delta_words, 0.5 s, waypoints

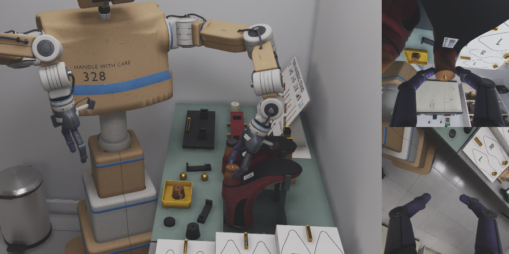R -312 765 1135, 14 99 -2, 57 -10 -82, 57, tips 0 -37 146, 0 36 147. L 135 874 1214, -43 90 -5, 13 0 -99, 36, tips 0 26 146, 0 -26 146. Base. Camera 1106, 0 51 86, 100 -1 0

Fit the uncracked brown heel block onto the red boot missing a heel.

R away 1 tipaway 0 close 1t500500500i500500500 L left 38 up 30 near 14 tipaway 6 ccw 11 tipright 2 open 18t500509500i500491500 B500500500
